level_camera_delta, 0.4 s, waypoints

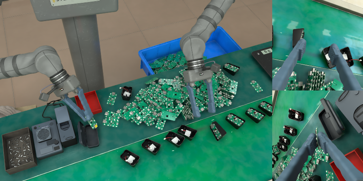R -155 850 477, 53 70 -49, -75 65 11, 1. L 281 834 499, 21 62 -75, -92 -14 -38, 52. Camera 940, 2 82 58, 100 -3 0

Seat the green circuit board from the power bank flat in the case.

R505506490499536481499 L546518508502476501500
